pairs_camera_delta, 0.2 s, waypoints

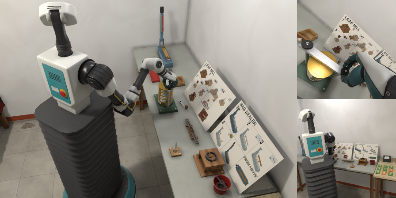R 136 -82 1639, -1 76 65, 97 -15 18, 23, tips 15 27 124, 24 65 126, 6 65 125, -10 39 60, -21 39 54. Base. Camera 1215, 0 -76 -65

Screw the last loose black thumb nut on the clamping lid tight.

position x=+0 y=-1 z=+0 rotation rx=-0.4 ry=+17.3 rz=+14.0 grip=+7 thumb thumb_x=+0 thumb_y=-5 thumb_z=+0 index index_x=+1 index_y=+4 index_z=+0 middle middle_x=+0 middle_y=+5 middle_z=+0 ring ring_x=+0 ring_y=+0 ring_z=+1 little little_x=+0 little_y=+0 little_z=+1 | base forward=+0 left=+0 turn_left=+0.0
